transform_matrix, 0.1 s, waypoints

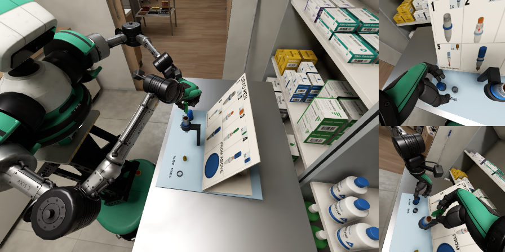R 502 69 265, -1 18 -98, 48 87 15, 10, tips 14 34 124, 24 59 125, 6 60 126, -10 43 56, -22 41 51. L 486 202 137, -1 -36 -93, -81 -55 22, 44, tips 15 -17 125, 24 -76 125, 7 -76 125, -10 -40 66, -21 -39 60. Base. Camera 591 -394 704, -11 63 -77, 99 13 -3
right matrix: -0.878 0.478 -0.015 0.502 0.468 0.866 0.177 0.069 0.098 0.148 -0.984 0.265; gripper: 0.010; thumb: 0.014 0.034 0.124; index: 0.024 0.059 0.125; middle: 0.006 0.060 0.126; ring: -0.010 0.043 0.056; little: -0.022 0.041 0.051
left matrix: 0.592 -0.806 -0.008 0.486 -0.754 -0.551 -0.357 0.202 0.283 0.218 -0.934 0.137; gripper: 0.044; thumb: 0.015 -0.017 0.125; index: 0.024 -0.076 0.125; middle: 0.007 -0.076 0.125; ring: -0.010 -0.040 0.066; little: -0.021 -0.039 0.060
base: 0.000 0.000 0.000

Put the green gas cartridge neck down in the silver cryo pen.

right matrix: -0.866 0.500 -0.012 0.504 0.500 0.866 0.020 0.079 0.021 0.011 -1.000 0.262; gripper: 0.000; thumb: 0.015 0.043 0.122; index: 0.023 0.054 0.124; middle: 0.006 0.055 0.124; little: -0.021 0.041 0.052
left matrix: 0.499 -0.867 -0.006 0.487 -0.866 -0.499 -0.037 0.230 0.029 0.024 -0.999 0.099
